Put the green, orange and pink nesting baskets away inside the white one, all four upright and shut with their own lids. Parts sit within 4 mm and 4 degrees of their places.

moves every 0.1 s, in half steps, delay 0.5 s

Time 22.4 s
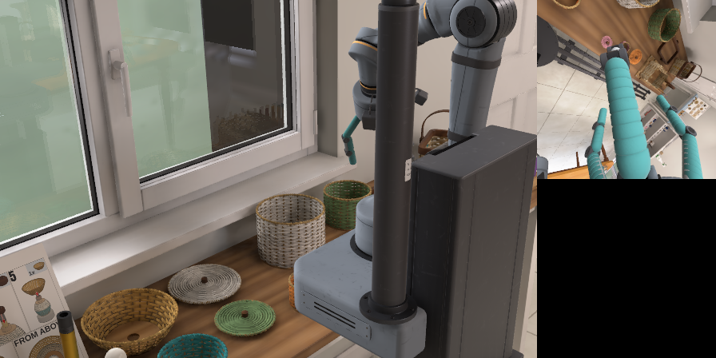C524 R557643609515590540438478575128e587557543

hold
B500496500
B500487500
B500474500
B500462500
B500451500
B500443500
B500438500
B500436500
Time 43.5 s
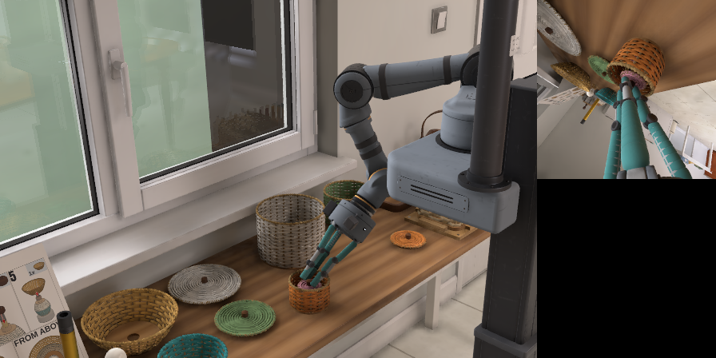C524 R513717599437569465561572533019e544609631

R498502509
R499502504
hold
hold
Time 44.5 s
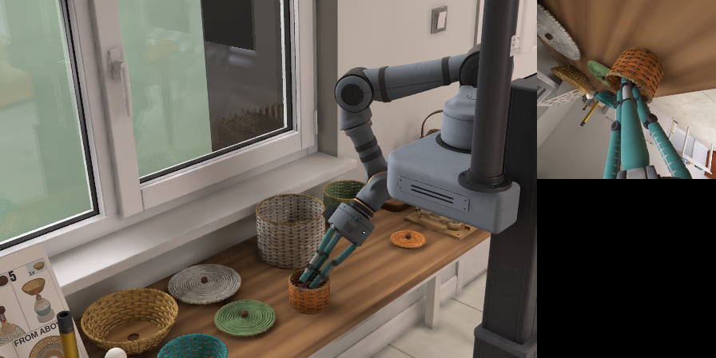C524 R513719602437569465561572533019e545612634

R500478500501500498500
R500470500503506491505
R502474501506514477500
R504482501508518470500
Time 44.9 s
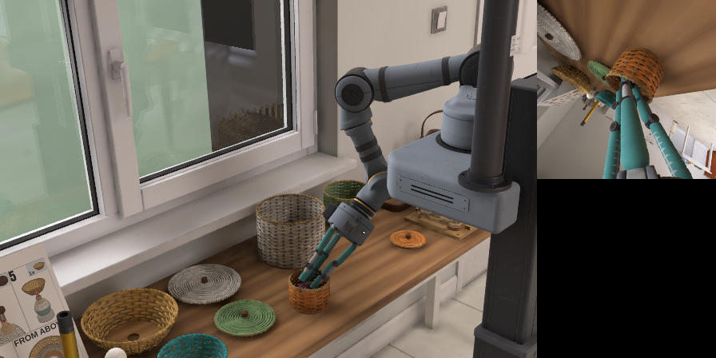C524 R513719602437569465561572533024e545612634

R506486500507518469500
R510490499507520469500
R515490500507520469500e474444441
R516494499507518469500
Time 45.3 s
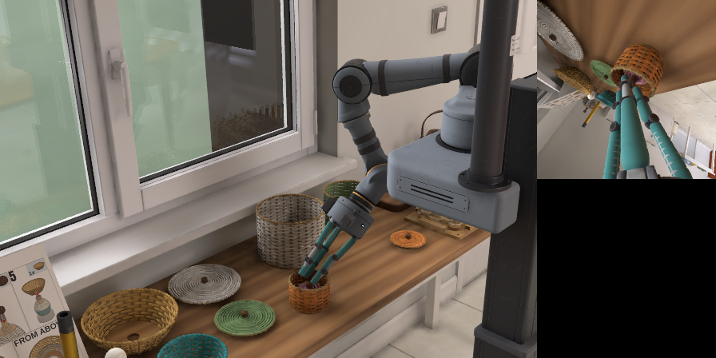C524 R513715602439573468565568532026e543607633

R518496499507518469500
R518500499510520470500
R518500499510520470500
R520500498509520468500
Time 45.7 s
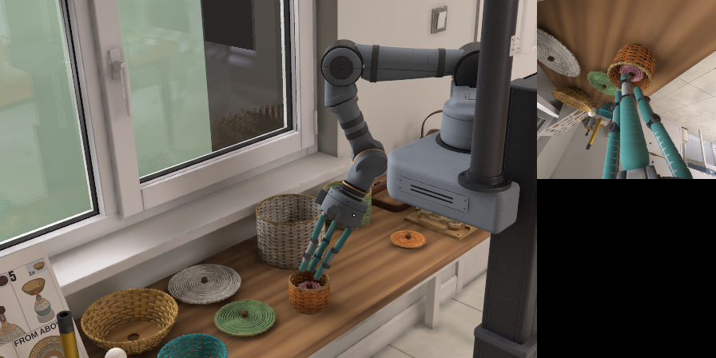C524 R515712602454586480583550525030e535593621

R521500500507518469500
R518502499508518470500
R520504498506516473500
R516504497504512480500
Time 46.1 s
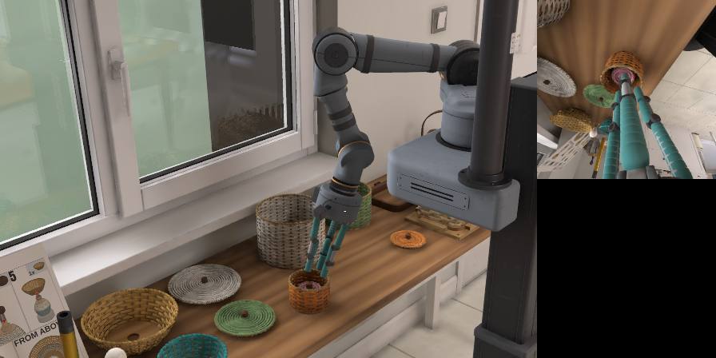C524 R519711602472596490595529514030e530584611

R508506500503506491500
R502508499
hold
hold
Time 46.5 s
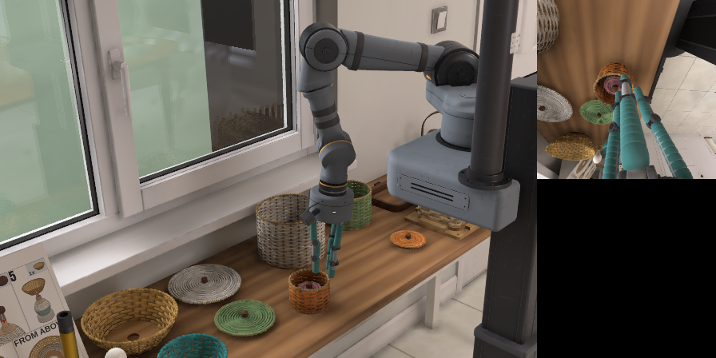C524 R524712602493600498600507501030e523579604

hold
hold
R502516501
R504532499500500500490
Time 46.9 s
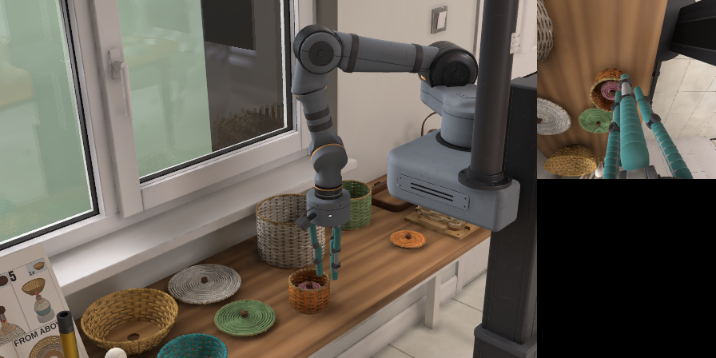C524 R525713601500600500600500497030e520580601

R502538499
R500532500
R500520500
hold
hold
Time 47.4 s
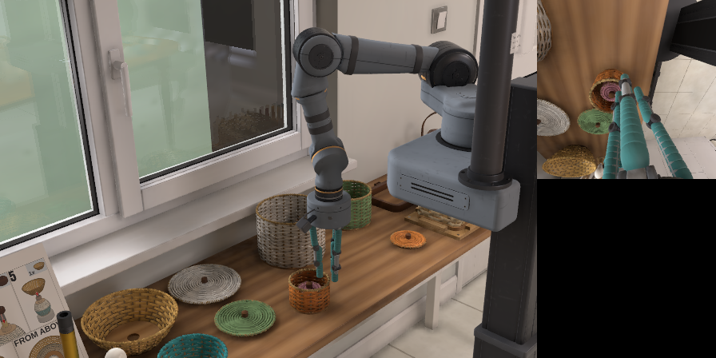C524 R526715601500600500600500498030e520582601

R500498500500500500480
hold
hold
hold
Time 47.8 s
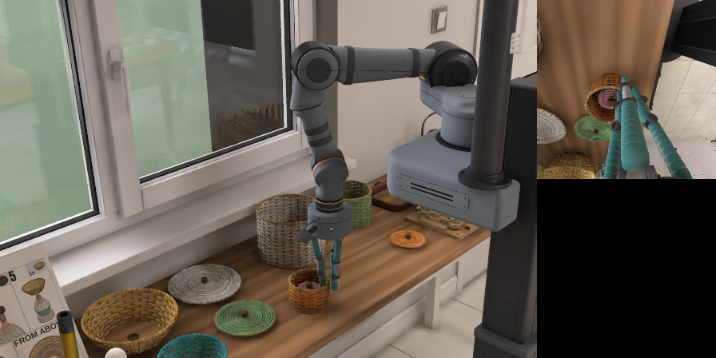C524 R526721601500600500600500498020e519589601

hold
hold
hold
hold
R500498500
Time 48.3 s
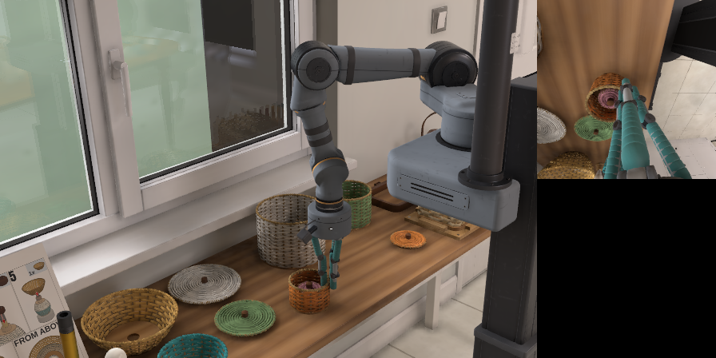C524 R526721601500600500600500498010e519589601

R500486500
R500470500500502500500
R501448504500504500500
R501428510500508500500
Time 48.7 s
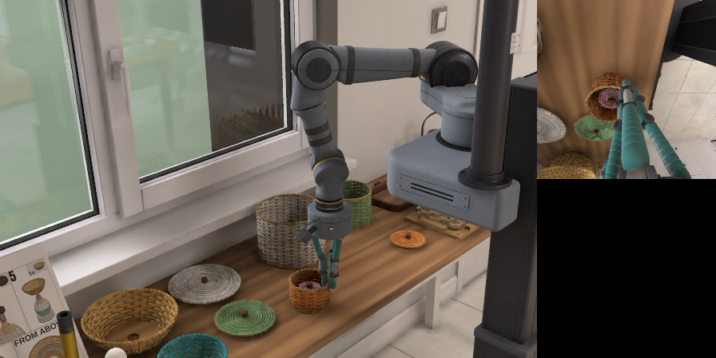C524 R526721601500600500600500498008e519589601

R504412522500516500500
R509402535500524500500
R516408552499528498500
R520416567499530498500
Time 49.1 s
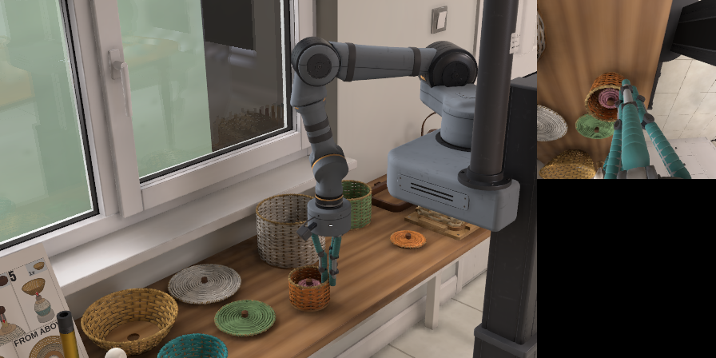C524 R526718601500600500600500497008e519585601

R523430583500530500500
R527444594502528499500e578450577
R528458600501528498500e588468576
R527468605500528500500e582478571
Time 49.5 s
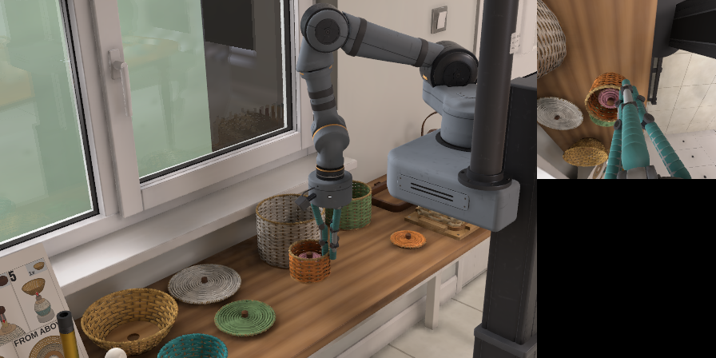C524 R527700606499600500599501486008e525567606

R526476607501528502500e566492572
R529488608502528499500e552500568
R529494610502530499500
R532500612502530499500
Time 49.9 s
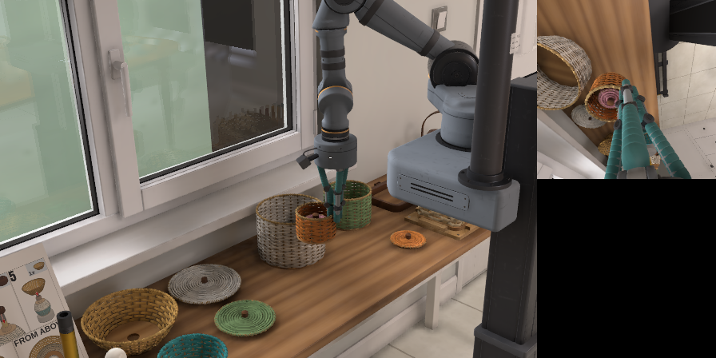C524 R531684622500600500594500465008e538552622

R531502610502528499500
R531504608502528499500
R529506608504528501500
R529510610504528501500
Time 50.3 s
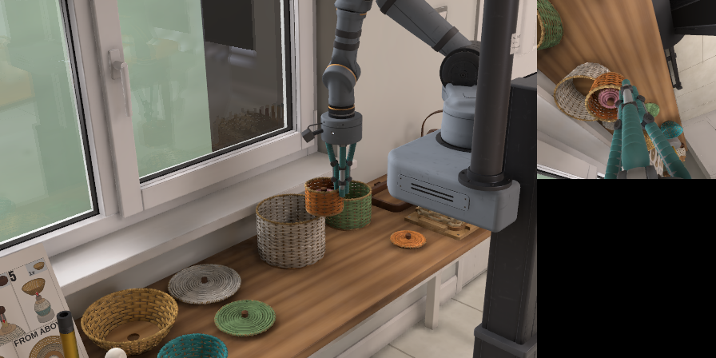C524 R537679645500600499585499447008e553549637

R528514606502528499500
R527520605502526499500
R523528591504520499500
R520534573504516501500
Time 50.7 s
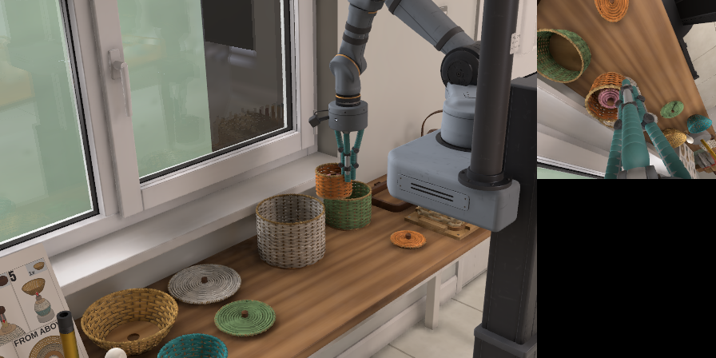C524 R543679668500600498571499430008e562553651

R513534548502510501500
R506532525
R498524509502502499500
R496514501
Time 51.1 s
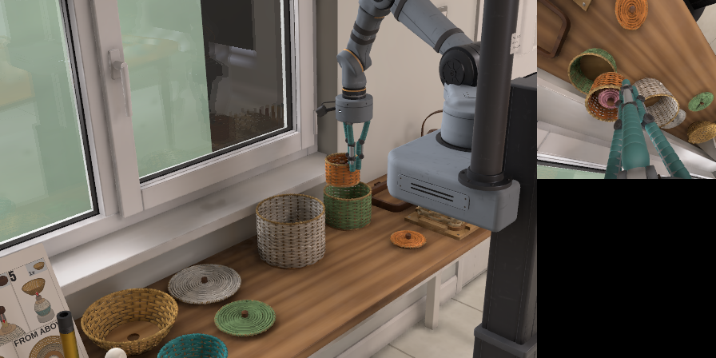C524 R549682691500600498555499417008e569561664

R498506499
hold
hold
hold
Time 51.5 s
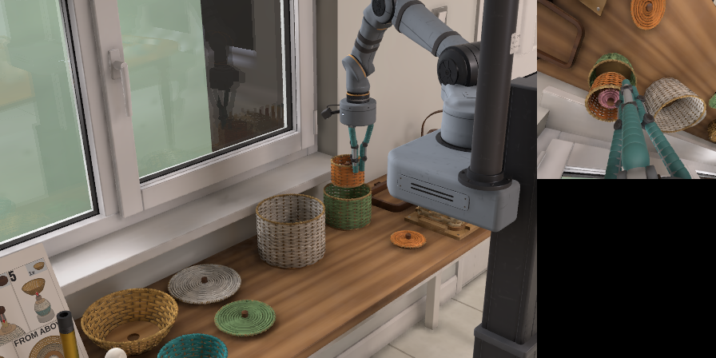C524 R553689703500600499548499412008e571570671

R496514499
R494534500
R494558500
R497572503502500501500
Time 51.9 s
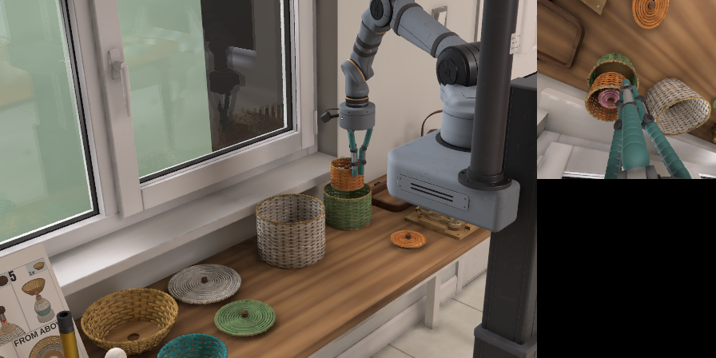C524 R552691703500600500548499412008e570572671

R500580500
R500578500
R500566500
R500552500
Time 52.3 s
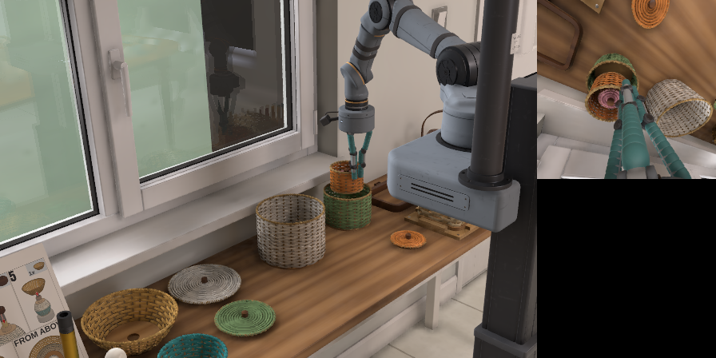C524 R552695703500600499548499412008e569574672

R500534500
R500520500500500500510
R500508500500500500507
hold
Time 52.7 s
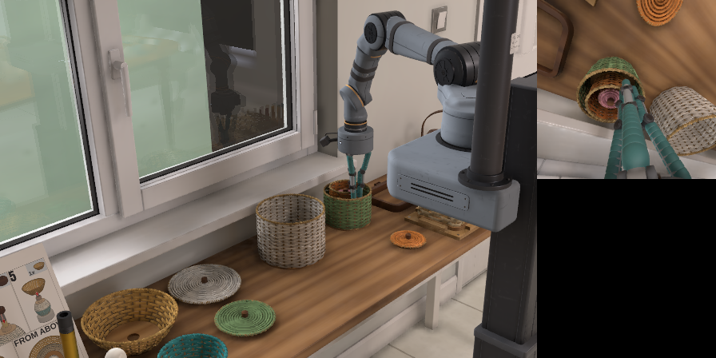C524 R551711703500600500548499412008e567588675

hold
hold
hold
R500478500
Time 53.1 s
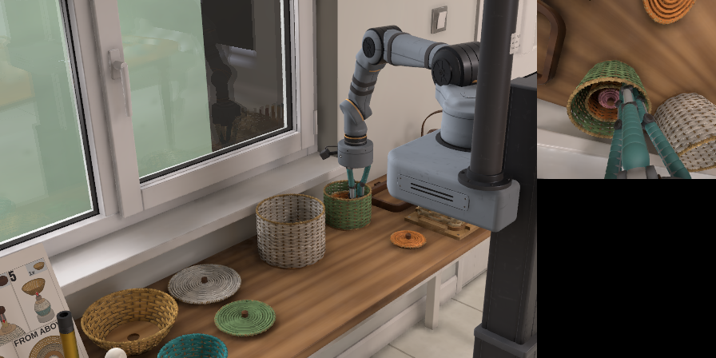C524 R551719703500600500548500412009e566596676

R500456500
R500434500e510444491
R505428496502500501513
R522436483508500506500
R540454465515500508516
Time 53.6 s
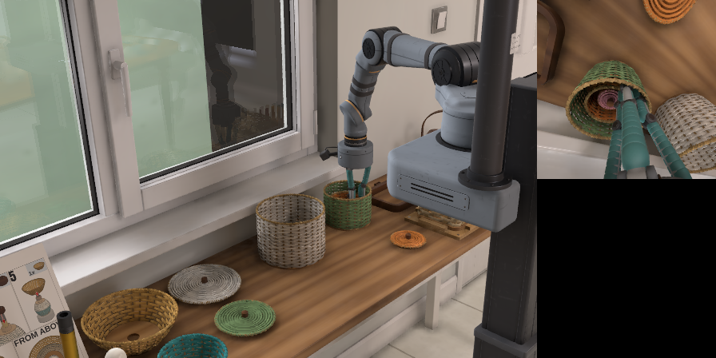C524 R551720703500600500548500412015e566596676

R550474451522500512500
R552486444526500515500e536458481
R559492440528500517500
R563496439532500517500
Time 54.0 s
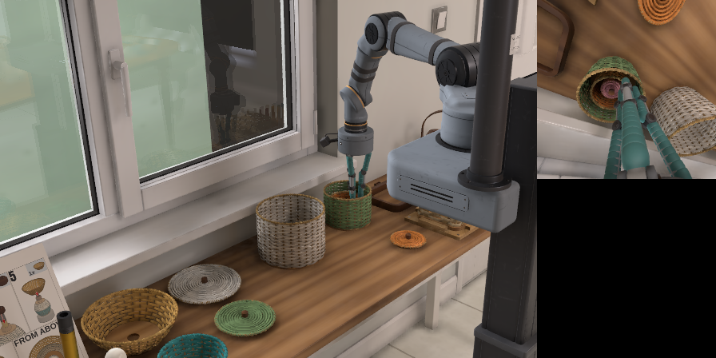C524 R552707703500600501548501412015e568585674

R565500439533500519500
R567506438533500519500e545566476
R564518441533498519500
R560534442535498519500
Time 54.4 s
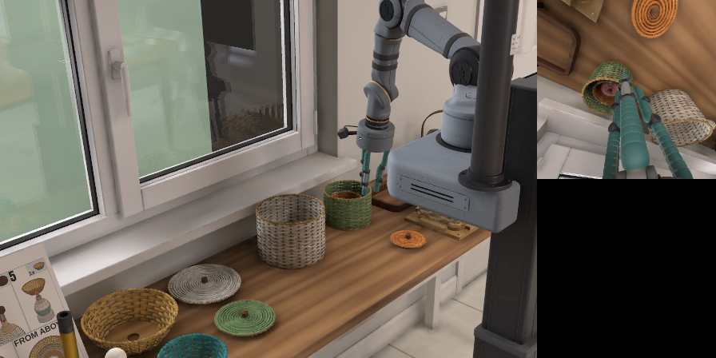C524 R562700694491598517547519414031e576571669

R550550451535500519500
R536568462535500521500
R525574473530498516500
R512564486520498511500
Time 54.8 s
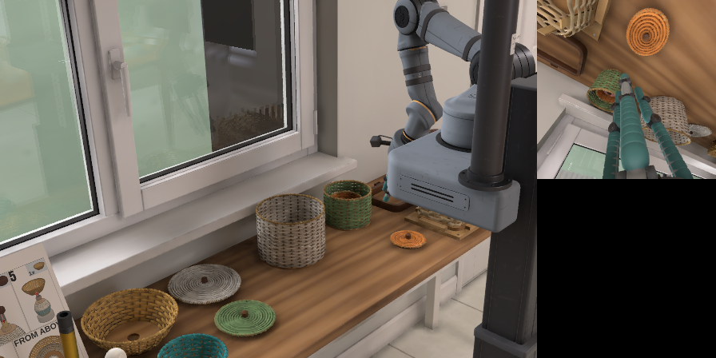C524 R576700681479589540542545421031e585578664

R503546495
R498526499502500501500
R498510501
R500504500
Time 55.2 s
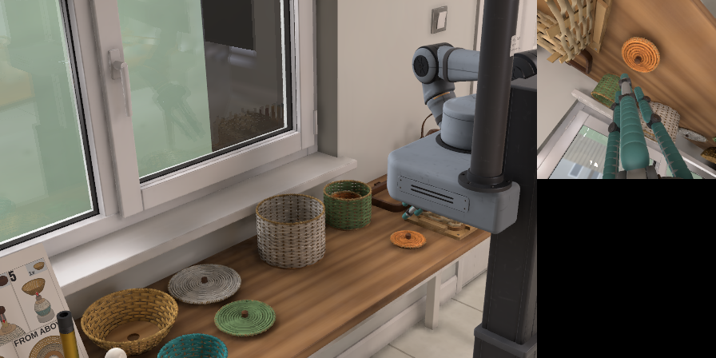C524 R587711671467572561534569436031e596608654

Re489530545
Re488530543
Re488530543
Re488530543
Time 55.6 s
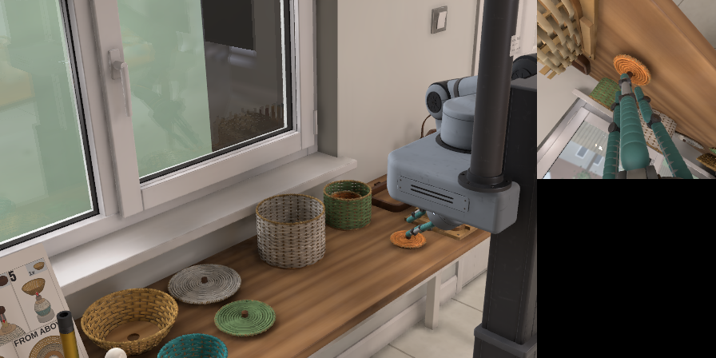C524 R589721669463564567531577444031e602624647

Re488532543
hold
hold
R497510511
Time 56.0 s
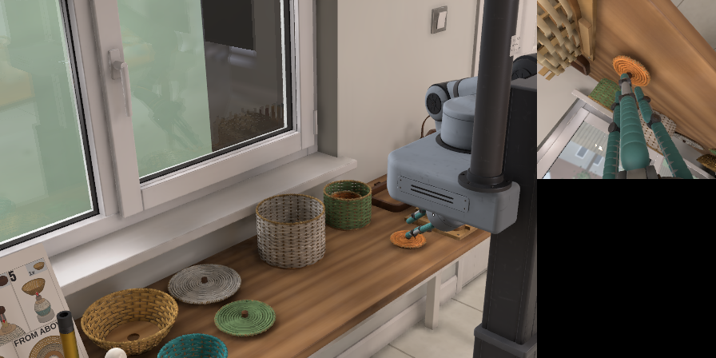C524 R589721669464564567531577444031e602624647

R493522525e502518527
R490526530
R487524527500500500495e493522525
R490516516e493516517
R495510506
R501506502
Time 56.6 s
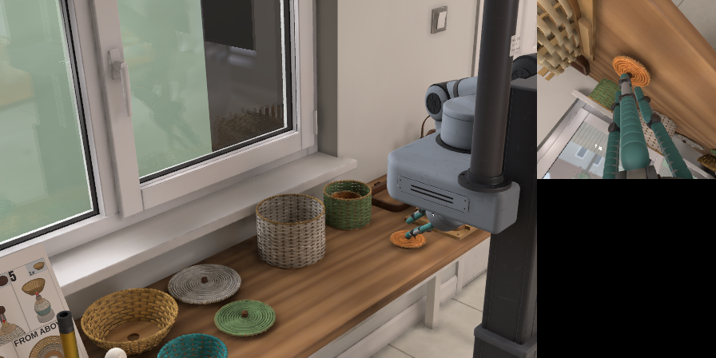C524 R589722670464564567531577444031e602625648

R502504499498500501491
hold
hold
hold
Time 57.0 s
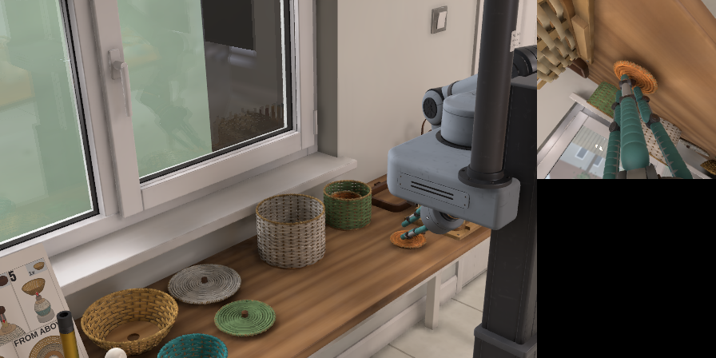C524 R586727675463564567531577444026e601629653

R500492500499500498495
R500474500e488484516
R497446505500504500500e474460518
R494418508501508502500
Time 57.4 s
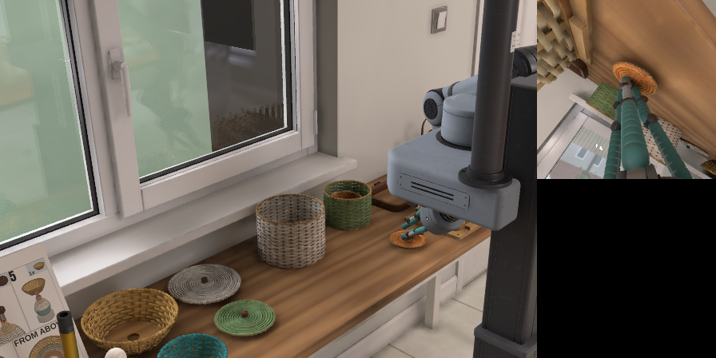C524 R586727675463564567530577444020e602630653

R484402517502510499505
R473402527502510499500
R458412542502512499500
R444426557502512499500
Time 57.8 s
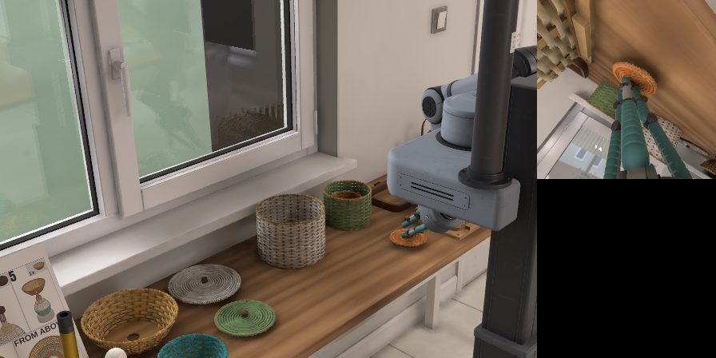C524 R586725675463565567531576443019e600628654

R432446566502512499500
R423468571502512499500
R420484574502512499500
R420494574500512500500
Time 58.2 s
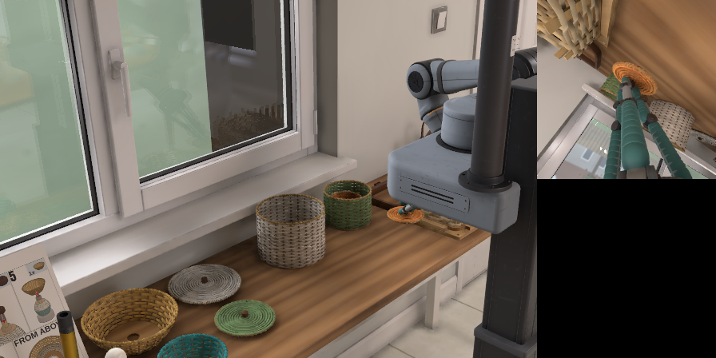C524 R583706678468565569528576441019e590610656

R420500574500512500500
R423506571500512500500
R433510562501510502500
R453514544
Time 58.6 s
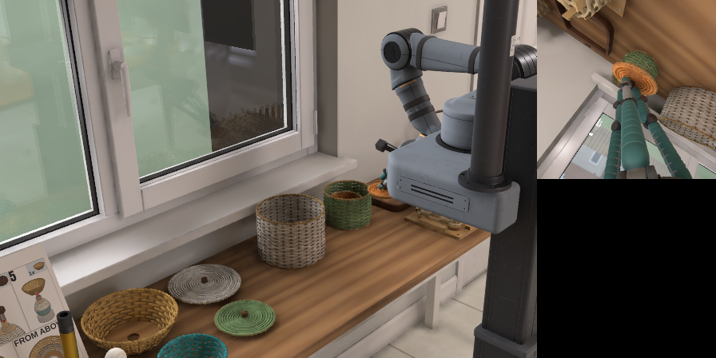C524 R570694691474565572523576439019e574593657

R475516527502502499500
R491512511
R501508502
hold
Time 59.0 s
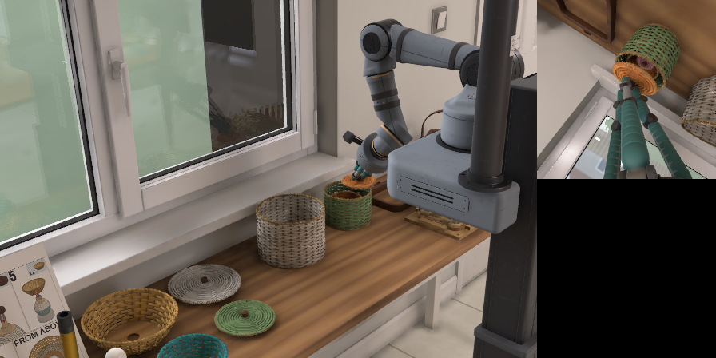C524 R552694707480565574517576438019e562589659

R500502500
hold
R500500500
hold
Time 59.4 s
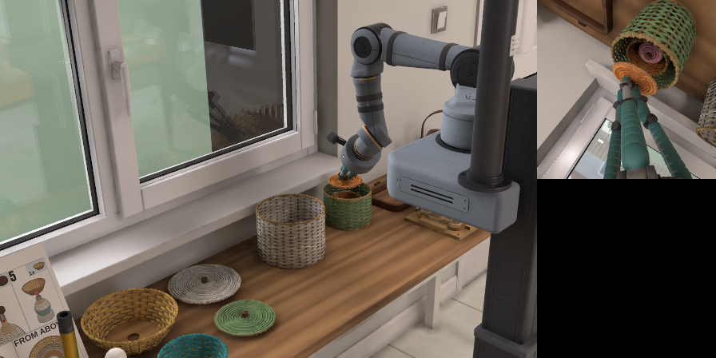C524 R545698714482564575515577438019e558591660

hold
R501518502
R501538502
R501548502
R502546499
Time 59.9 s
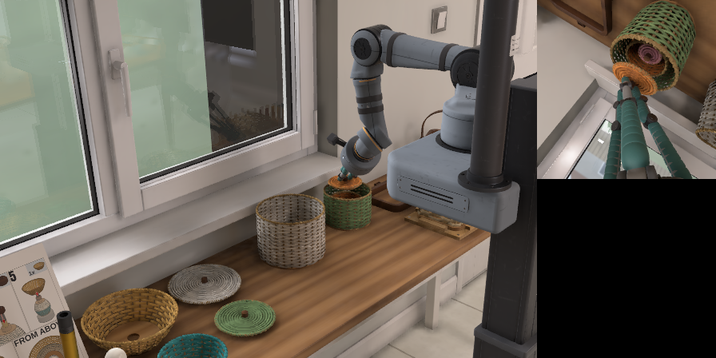C524 R545698714482564575515577438019e558592660

R502536499
R502522499
R501510498
R505504494
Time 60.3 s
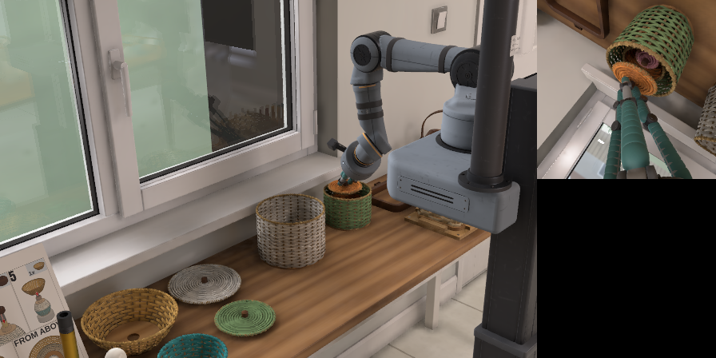C524 R545703714482564575515577438019e558596660

R506502492
R508502491
R506502494
R505502496
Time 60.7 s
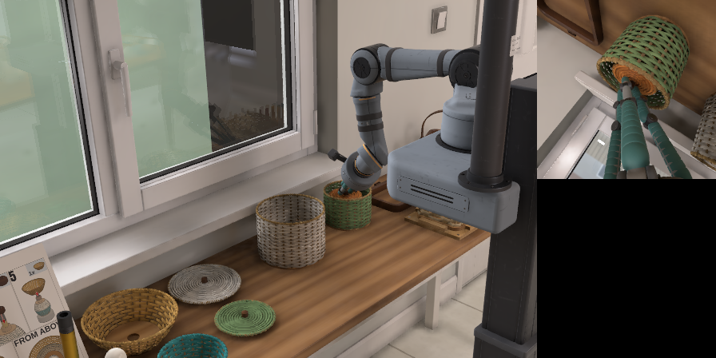C524 R546710714482564575515577438019e558604661

hold
R502502499
hold
hold
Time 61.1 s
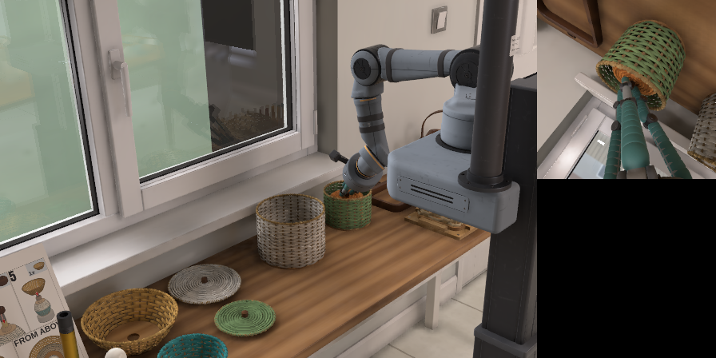C524 R547710712482564575515577438019e558604660

R502502499498500501510
R502502499498500501506
hold
R499504498
R499496498499500498500
R500482500
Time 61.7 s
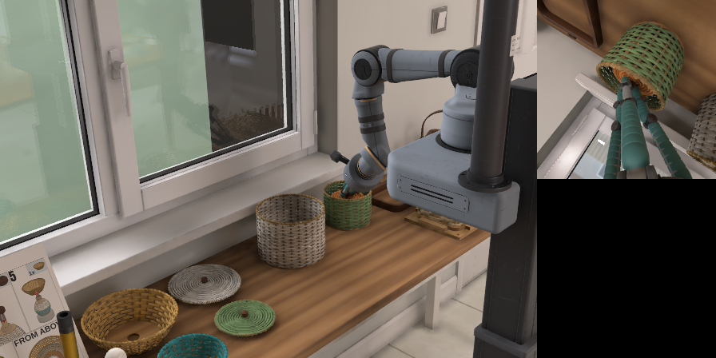C524 R547710712482564575515577438019e558605660

R498472501494494495503
R497472497484484490500
R498478494479478485500
R498484492478476484500
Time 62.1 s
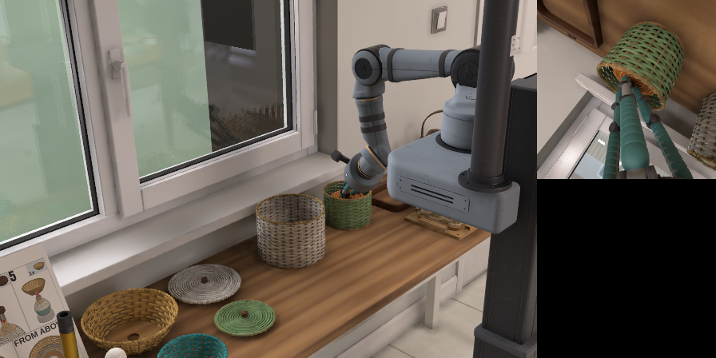C524 R547710712482564574515577437028e558604660

R499490490478478484500
R498490488476478484500
R498492486476478484500
R500494485477478486500
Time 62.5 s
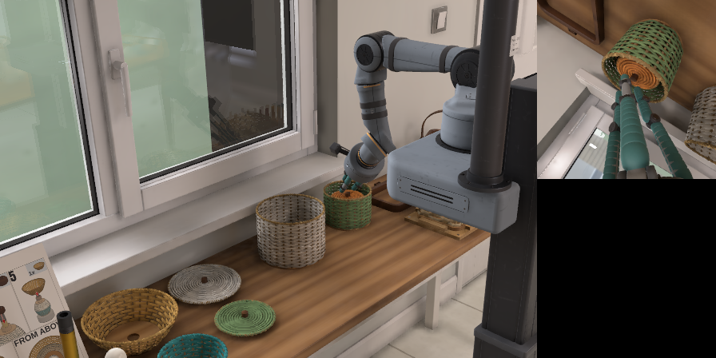C524 R547705711480570568523571434032e560596662

R499496484479478485500
R501496483478478484500
R499498482476478484500
R499500482476478484500
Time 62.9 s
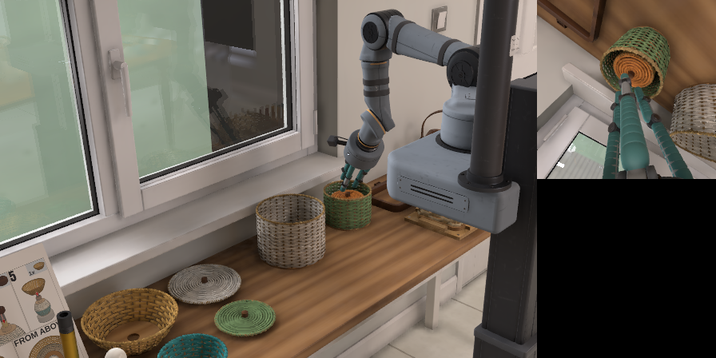C524 R547703709480583552543555429032e565584667

R499502482476478484500
R501502481479478485500
R502502480478478484500
R502502480476478484500
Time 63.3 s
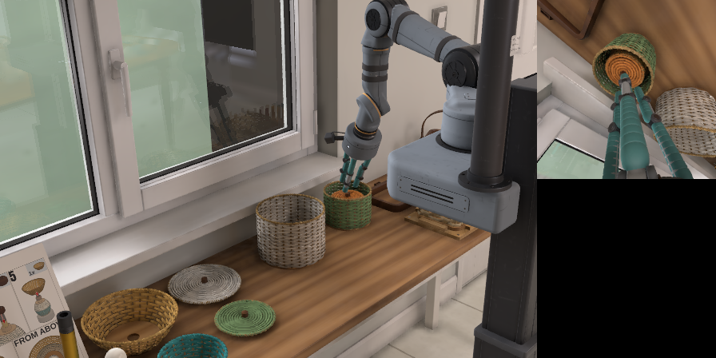C524 R547702706483592535560538430032e567577669

R499502482479480485500
R498504480481482487500
R501506483486488490500
R502508491
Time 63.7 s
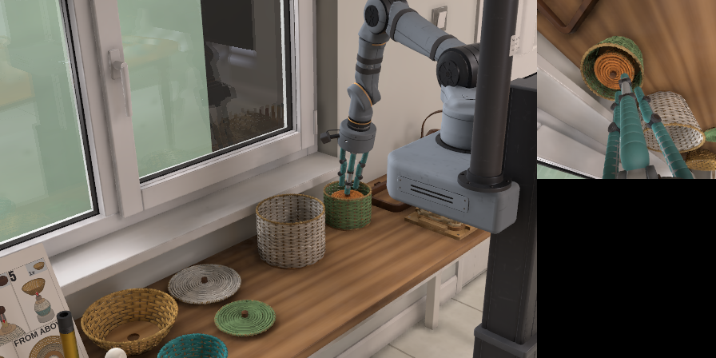C524 R547702702490598517575519437032e567575670

R501508498498498499500
hold
hold
hold
